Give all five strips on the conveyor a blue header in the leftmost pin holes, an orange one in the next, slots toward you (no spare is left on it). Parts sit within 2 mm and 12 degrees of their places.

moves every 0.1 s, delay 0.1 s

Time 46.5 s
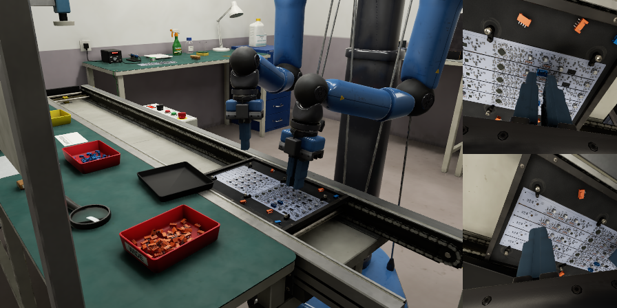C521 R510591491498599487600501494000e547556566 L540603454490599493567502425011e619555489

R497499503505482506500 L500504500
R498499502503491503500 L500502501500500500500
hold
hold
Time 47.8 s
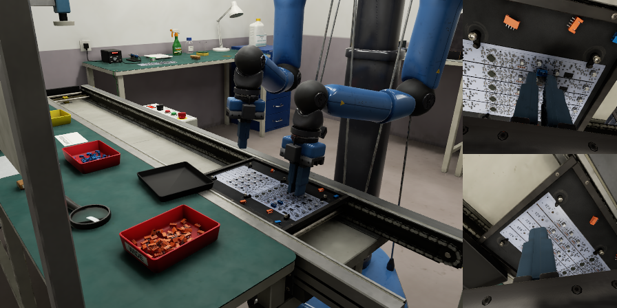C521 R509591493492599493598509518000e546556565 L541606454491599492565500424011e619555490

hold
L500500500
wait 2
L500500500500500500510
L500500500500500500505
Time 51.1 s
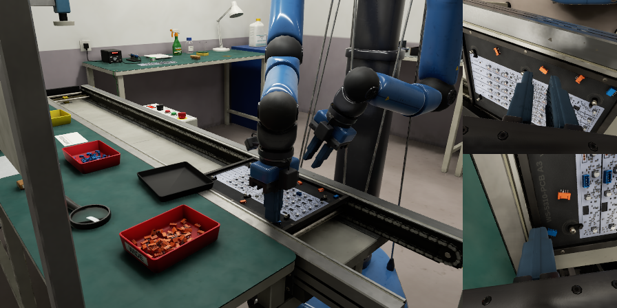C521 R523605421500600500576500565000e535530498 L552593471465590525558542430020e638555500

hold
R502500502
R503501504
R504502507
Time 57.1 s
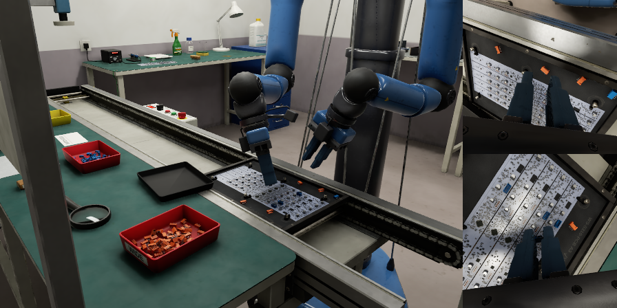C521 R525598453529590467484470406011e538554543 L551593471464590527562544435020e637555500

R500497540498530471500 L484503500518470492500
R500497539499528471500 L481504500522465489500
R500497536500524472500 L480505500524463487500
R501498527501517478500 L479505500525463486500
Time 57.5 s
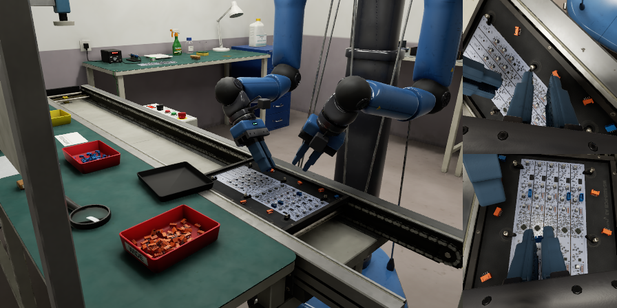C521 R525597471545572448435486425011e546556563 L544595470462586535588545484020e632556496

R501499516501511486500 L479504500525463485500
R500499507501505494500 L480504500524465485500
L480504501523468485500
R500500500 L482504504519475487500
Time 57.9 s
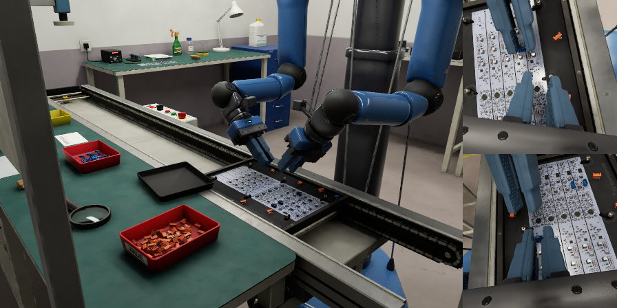C521 R525596477550564442424500435011e552555569 L535597471459579545587519545020e625556491

L485502506513483491500
L490501507506491495500
L494500506502496499500
hold
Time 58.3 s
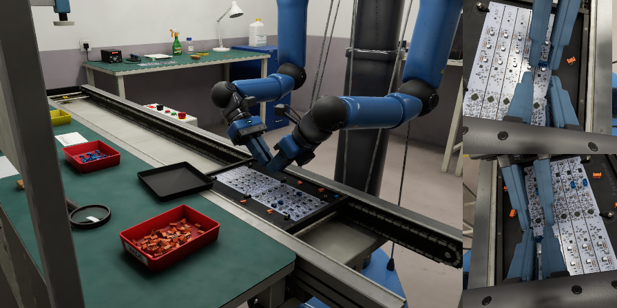C521 R525596477550564442424500435011e551555569 L529598473458576549576500565020e620555488

L500499501500500500500
hold
L500500500
hold
L499500501
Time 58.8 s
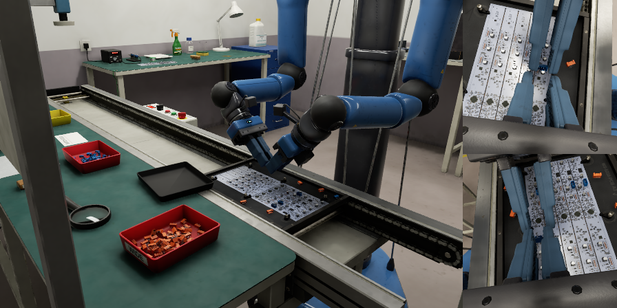C521 R525596477550564442424500435011e551555569 L528598473458576549576500566020e620555488

L499500502
L498501502
L498501503
L498501503
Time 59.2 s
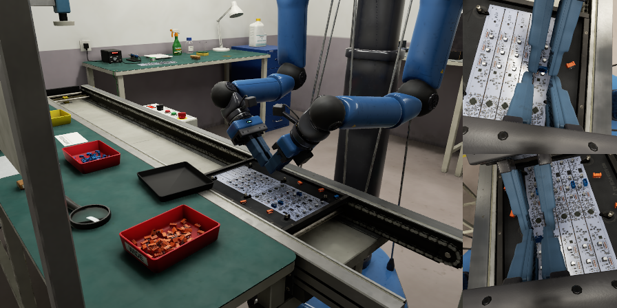C521 R525596477550564442424500435011e551555569 L528599474458576549576500565020e620555488

L498501502500500501480
hold
hold
hold
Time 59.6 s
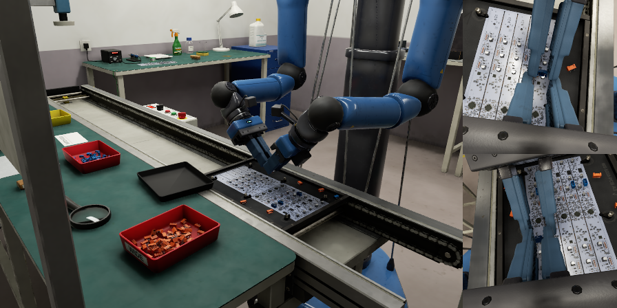C521 R525596477550564442424500435011e551555569 L527599475457576549576501565020e620555488

hold
hold
R500500500500500500510
R500500500500500500505
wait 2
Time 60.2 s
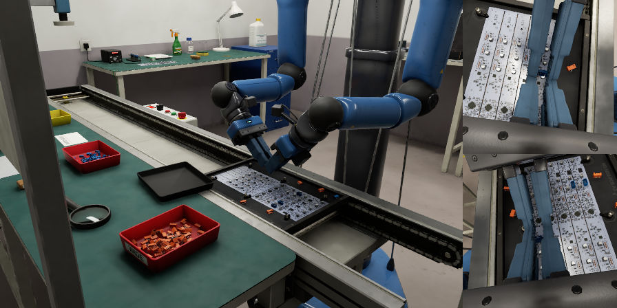C521 R525596477550564442424500435011e551555569 L527599475457576549576501566011e620555489

hold
hold
hold
R499499501 L501499498499501500500
R499498502 L503500496497504502500
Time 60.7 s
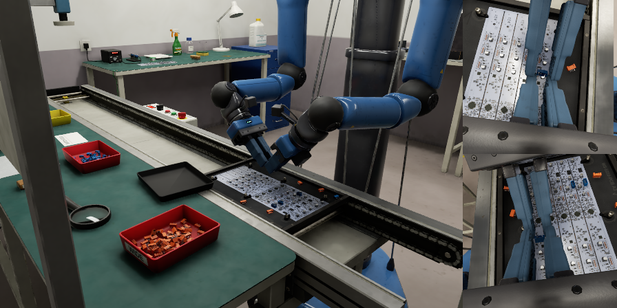C521 R525596477550564442424500435016e551555569 L527599475457576549576501565011e620555488

R499498502499498502500 L504500494492513506500
R499498503498496505500 L505500493486522510500
R499497504497491510500 L504500491481531513500
R500498504495487514484 L503501491478538516500
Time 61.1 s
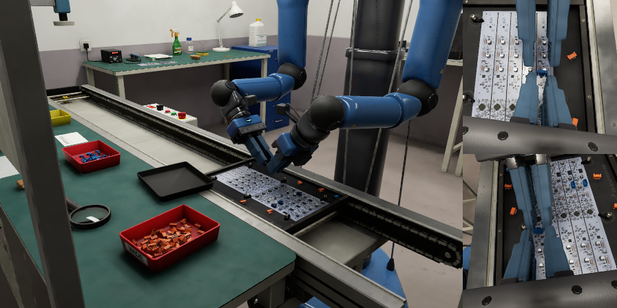C521 R525596478549565442426496433016e552555569 L529599473460578547586515549011e620555488

R501499504493482518500 L503501492477542517500
R502500504493478522500 L503501492477543516500
R502500504493476523500 L503501492478544515500
R503500504493475522500 L503501492479545514500
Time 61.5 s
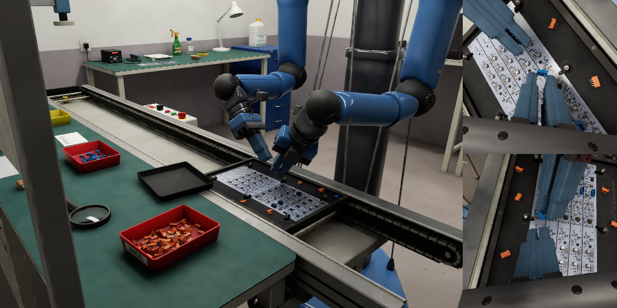C521 R525595480544574449456469416000e552555570 L530600468468586541586544474011e616555486

R503500504494474522500 L503500492481546514500
R502501504495473522500 L503500491482546513500
R502501504495472520500 L504501491483546512500
R502500503495472519500 L503501492484547511500
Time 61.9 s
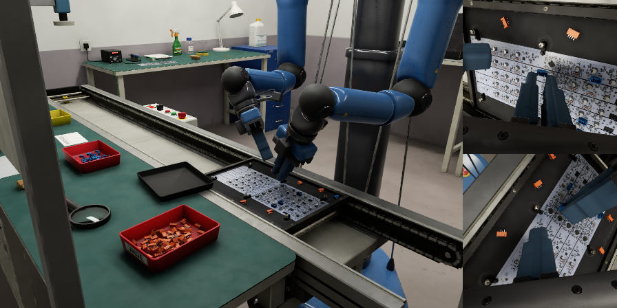C521 R526595481537583457498455411000e551555571 L531600465475590535544543421011e614554485

R502500503496471519500 L503501492485548510500
R502500504497470518500 L503501491486549510500
R502500504498470517500 L503501492487549509500
R503500504499470516500 L503500492488550508500
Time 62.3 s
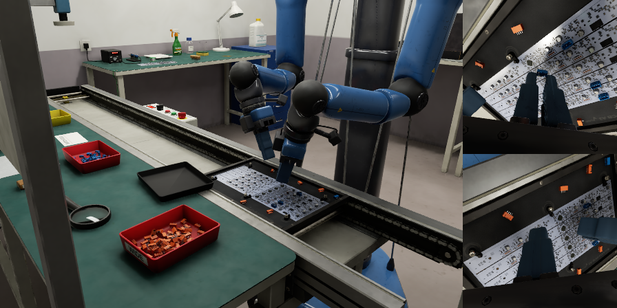C521 R527596483529590467549456425000e550555571 L533600461484594529473524407011e611554484

R503500504500469515500 L503500492489550507500
R502500503500468515500 L503501492490550506500
R502500503501468514500 L503501491492550505500
R502500504502468513500 L503501491493551504500
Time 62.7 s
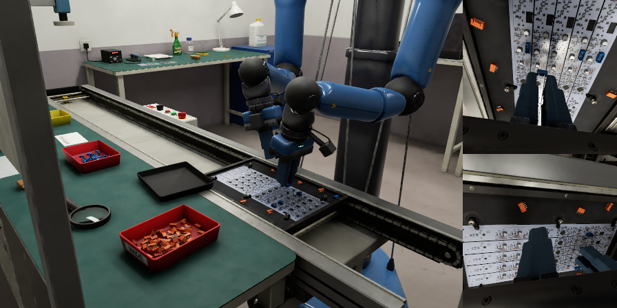C521 R528596485520595477586472458000e548555570 L534601458493597521414505450011e608553483

R502501504502468512500 L503501492494551503500
R503501504503467511500 L503500492495551502500
R503500504504467509500 L503501492496550501500
R502500504505468508500 L503502492497548501500
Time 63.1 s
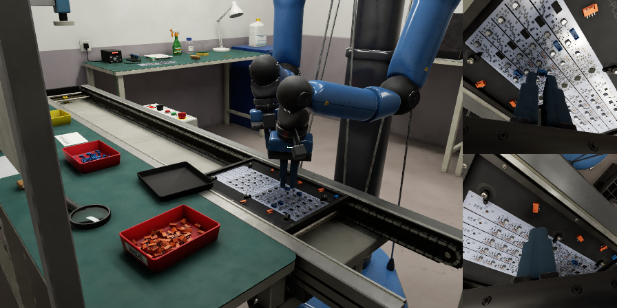C521 R529596486510599488599491505000e546556568 L535601454502599514403499524011e605552482

R501500503505472507500 L502505494499538500500
R502500502504477506500 L501508496500526500500
R501500502503483504500 L501508498500514500500
R501500502502489502500 L501506500
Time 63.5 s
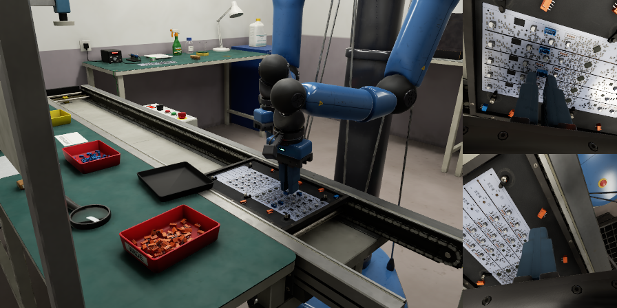C521 R530596488502600498589500545000e545556565 L536603451509599509432500573011e603551481

R500500501501495501500 L500503500
hold
hold
hold
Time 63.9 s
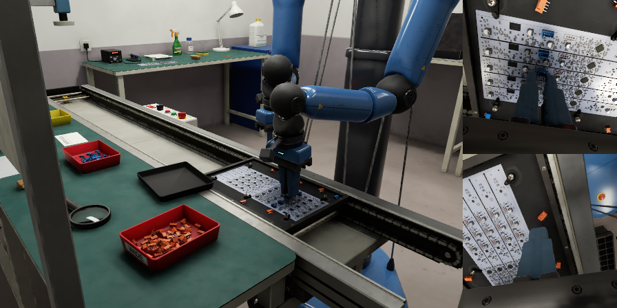C521 R530596488500600500584500554000e545556565 L536605451509599508435500576011e603551481

L500501500
L501502499
L501502499
hold
L501501500
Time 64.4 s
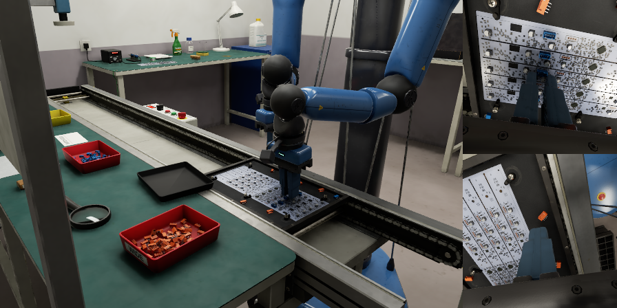C521 R530596488500600500584500554000e545556565 L537606451509599508435500576011e603551481

L501501500
L500501500
L500501500
hold
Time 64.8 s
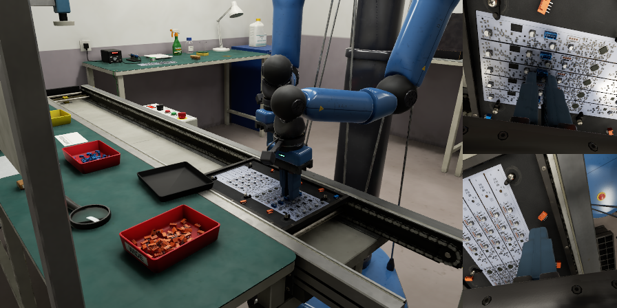C521 R530596488500600500584500554000e545556565 L537607451509599508435500576011e603552481

hold
L500500500500500500510
L500500500500500500505
hold
hold
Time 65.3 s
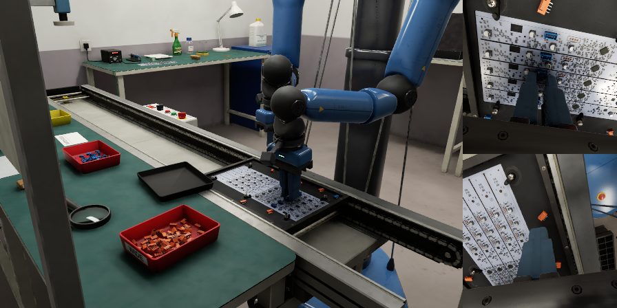C521 R530596488500600500584500554000e545556565 L537607450509599508435500576018e603552481

hold
hold
hold
L500499501
L500497501
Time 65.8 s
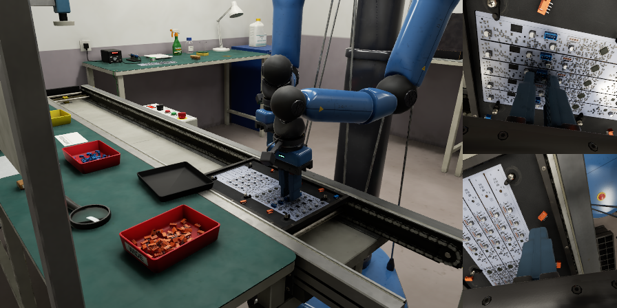C521 R530596488500600500584500554000e545556565 L537607450509599508435500576016e603552481

L501493500
L503489501500497500504
L511487503500489501500
L520486506501479503500
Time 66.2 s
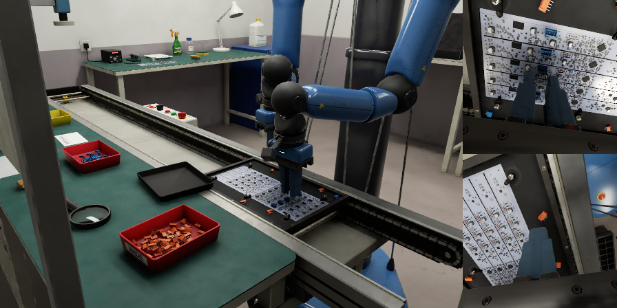C521 R530596488500600500584500554000e545556565 L537604451509599508433500574016e604552481

L532489509502467504500
R502499499 L541492512503458504500
R506500494 L545494513505453503500
R512501488 L546494513507452503500
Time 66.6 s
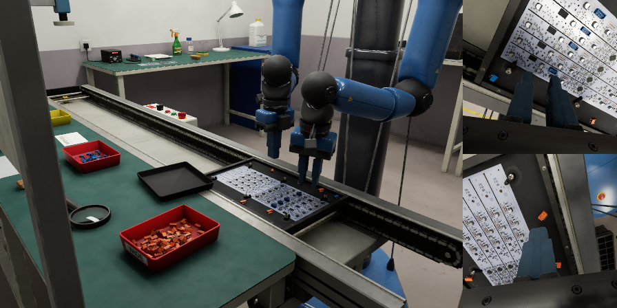C521 R530596488500600500584500554000e545556564 L550599454498599513407494536020e619555488

R521503477 L546495513509452502500
R529504468 L545495513511453501500
R534504462 L545495513513454501500
R537504459 L545494513514454500500
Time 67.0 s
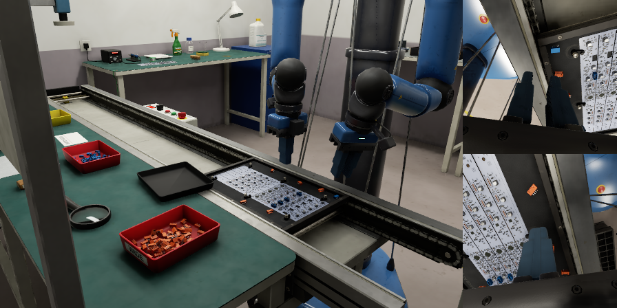C521 R539598478500600500584500554000e544556556 L570596460483597519407490464020e638555503

R538504458 L543494512515456499500
R537504459 L539495512516461499500
R535505461 L527497509512473499500
R530506466 L512499504505488499500
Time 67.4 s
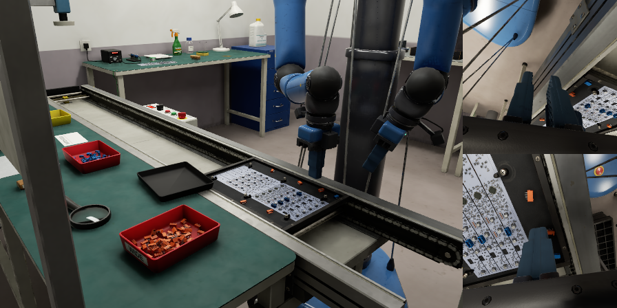C521 R555600460499600500584501554000e547553539 L589594466468592524449505414020e642550523

R518504480
hold
hold
hold
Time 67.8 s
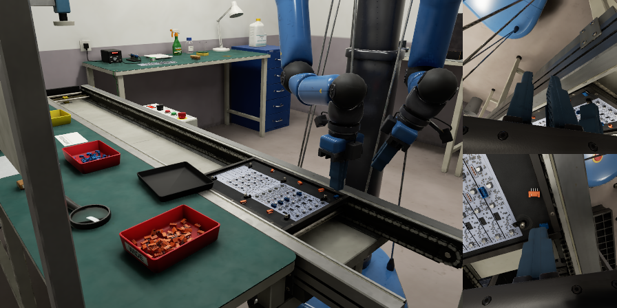C521 R564601451500600500584500554000e550550530 L592594467466591524459509409020e641549527

hold
hold
R499506501
R499512503
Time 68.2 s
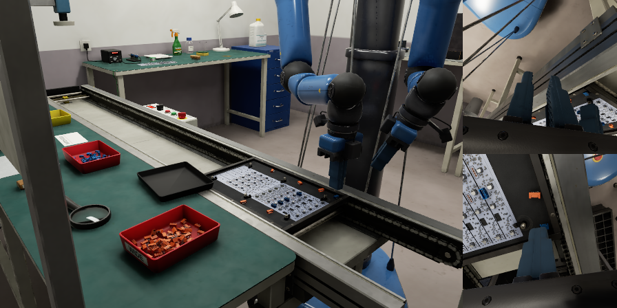C521 R564601451500600500584500554000e550550530 L592593467466591524459509409020e641549527

R499512503
R499510502
R499508501
R500505501501499500500
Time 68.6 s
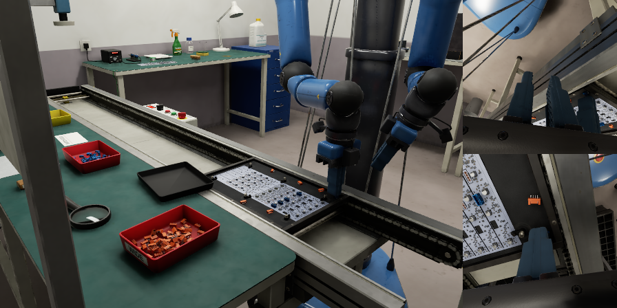C521 R563606452500600500584500554000e550550531 L592593467466591524459509409020e641549527

R500503501501492500500
R499501501500484500500
R497501503500481500500
R495501504500480500500
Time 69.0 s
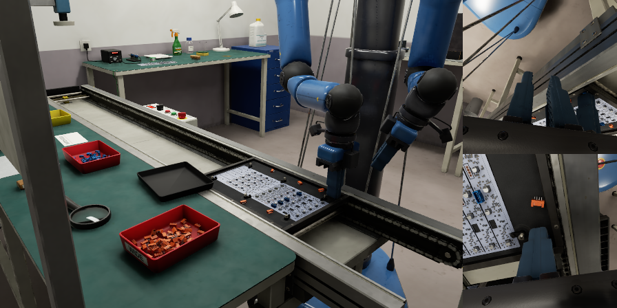C521 R563607452500600500575500567000e550551531 L592593467466591524459509409020e641549527

R493501505500481500500
R491501506500482500500
R490501506500483500500
R489501506501484500500
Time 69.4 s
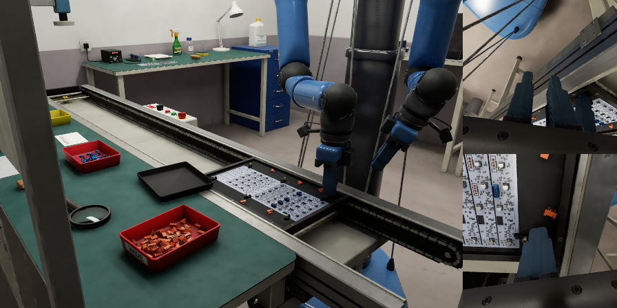C521 R560607454500600500556500583000e549551533 L592593467466591524459509409020e641549527

R489501505501485500500
R489501505500487500500
R489501504500489501500
R490501504500490501500
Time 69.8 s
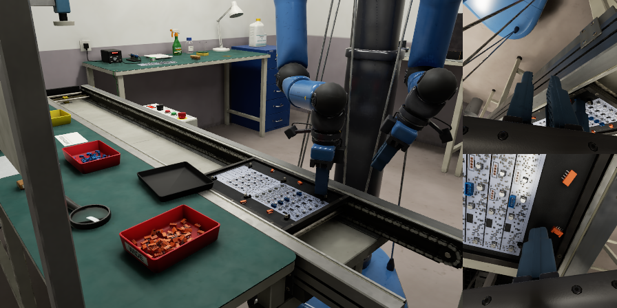C521 R556607456501600500536500593000e547552536 L592593467466591524459509409020e641549527

R491501503500492500500
R492502502500494500500
R495502501500496500500
R497501501500497500500
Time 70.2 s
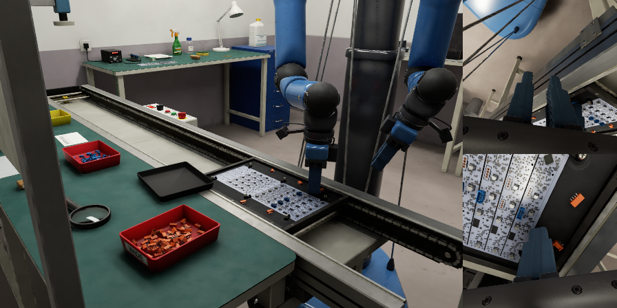C521 R552607457500600500524500597000e546552537 L592593467466591524459509409020e641549527

R498499501
R499497500500500501518
R499495500500501501500
R499495501500502500500
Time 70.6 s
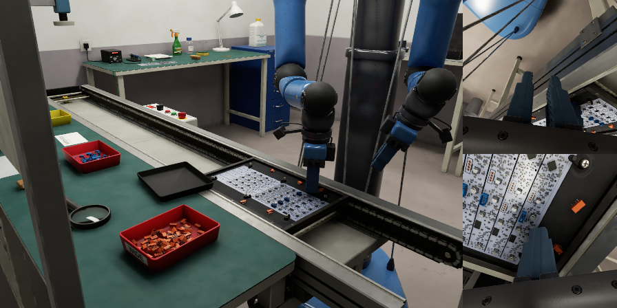C521 R551607458500600500521500598000e546553538 L592594467466591524459509409020e641549527

R499497503500504500500
R498498503500505500500
R499499502
R499500501500501500500
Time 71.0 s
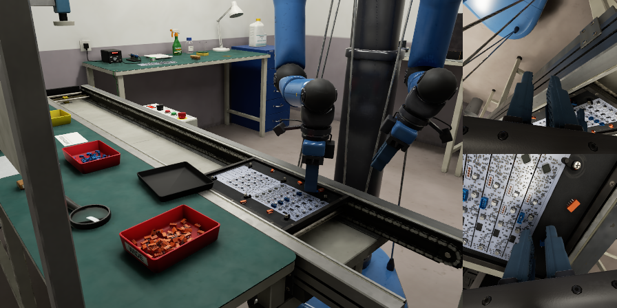C521 R550605459500600500527500596018e546553538 L592593467466591524459509409020e641549527

hold
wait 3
R500499500500500500482
hold
hold
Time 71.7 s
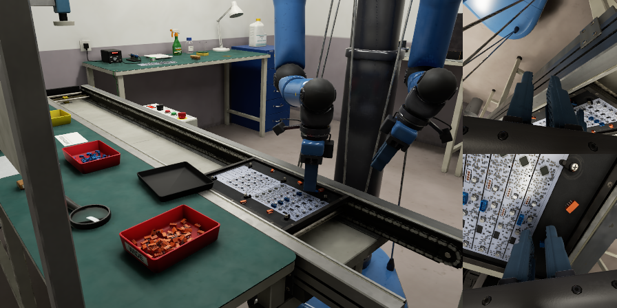C521 R550605459500600500527500596018e546553539 L592593467466591524459509409020e641549527

hold
hold
hold
R502500500500505500500
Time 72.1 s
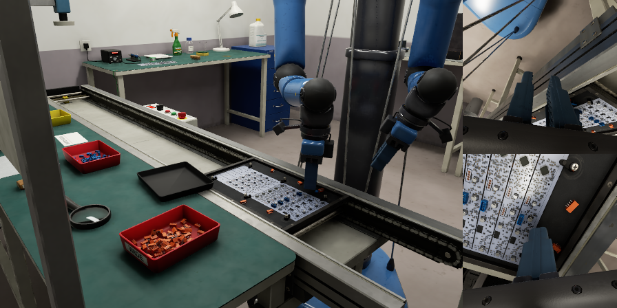C521 R550605459500600500527500596000e546553538 L592593467466591524459509409020e641549527

R504500499500512500500
R504501499500514500500
R503503500500511500500
R502504500500507500500
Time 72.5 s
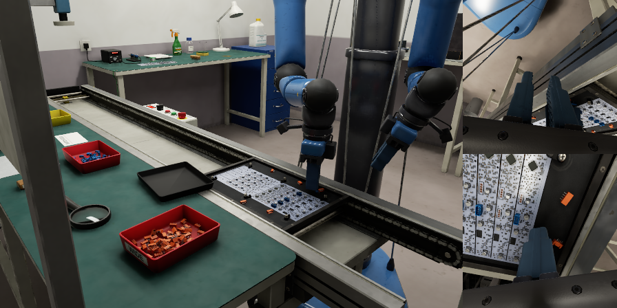C521 R551606459500600500542500591000e546553538 L592593467466591524459509409020e641549527

R501505500
R499504501
R498502502
R497501504
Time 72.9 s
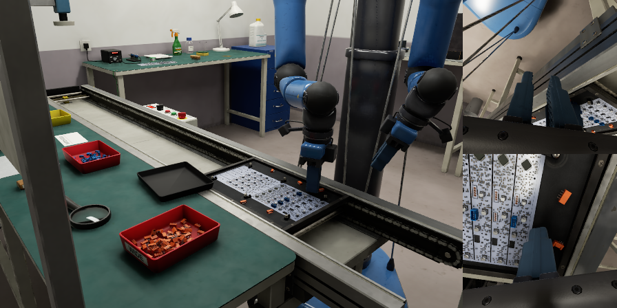C521 R552607459500600500546500589000e546553538 L592593467466591524459509409020e641549527

R496501505
R496501506
R496501505
R497500503
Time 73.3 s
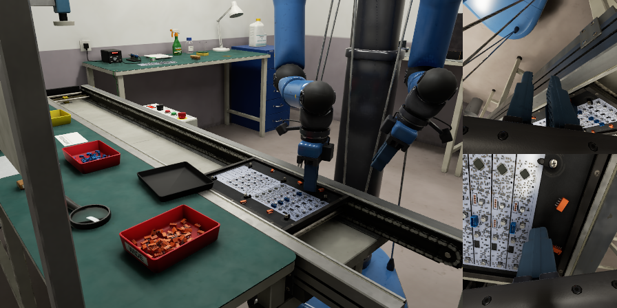C521 R550607461500600500546500589000e546553540 L592593467466591524459509409020e641549527

R498498502
R500496501500500500518
R501495500
R502496500
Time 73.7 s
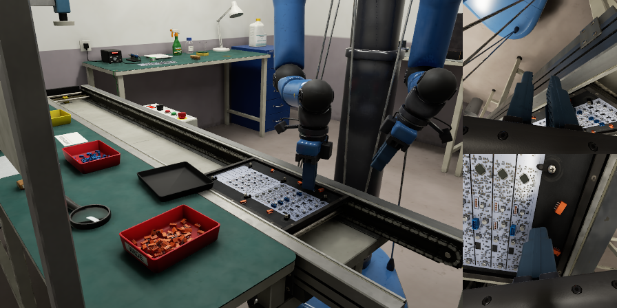C521 R550606461500600500546500589000e546553541 L592593467466591524459509409020e641549527

R503497501
R503499501
R502500500
R501500500
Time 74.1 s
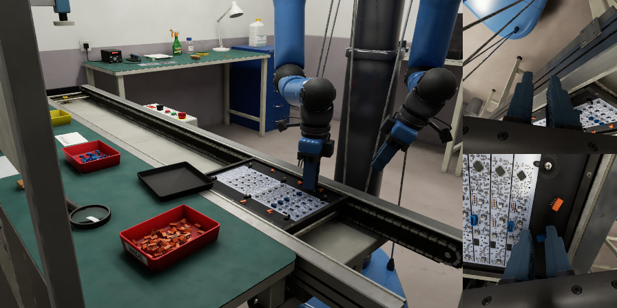C521 R551605461500600500546500589018e546553541 L592593467466591524459509409020e641549527

hold
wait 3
R500501500
R500502500
R500503501500501500500
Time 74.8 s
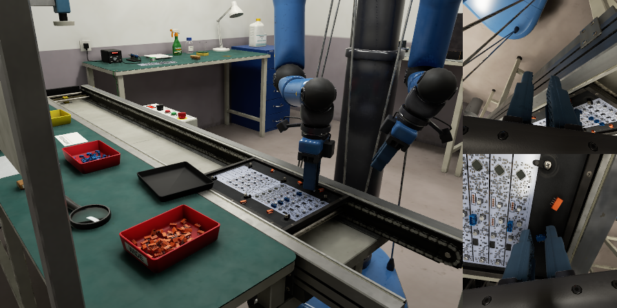C521 R551606461500600500546500589018e546553541 L592593467466591524459509409020e641549527

R500505501
R500505500500501500500
R500503500500501501482
hold
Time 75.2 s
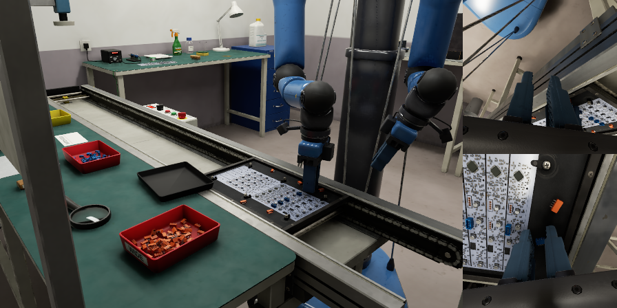C521 R551608462500600500547500588018e546554541 L592593467466591524459509409020e641549527

hold
hold
hold
R500499501
R500497500
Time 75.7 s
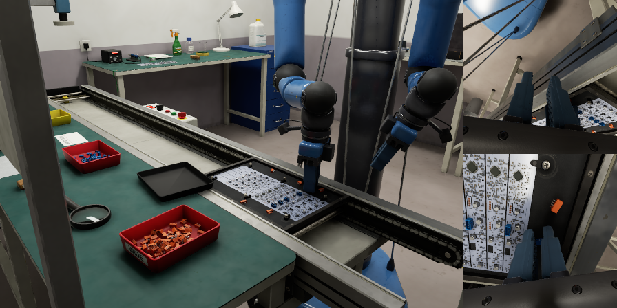C521 R551608462499600500548500588011e546554541 L592593467466591524459509409020e641549527

R500493500
R499488500500502499500
R498486501499509498500
R496487503497518496500
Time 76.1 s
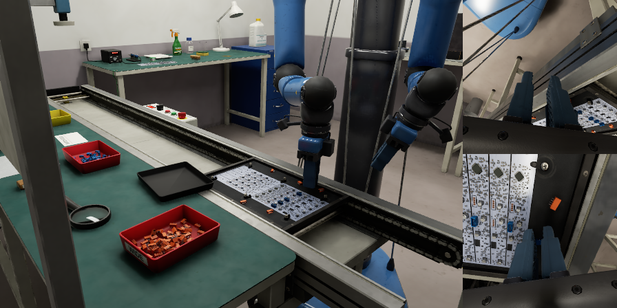C521 R551603462501600499553500585011e546554542 L592593467466591524459509409020e641549527

R492490505495530494500
R489493506495540491500
R489496507495545489500
R489498507496547487500 L499500500501499500500
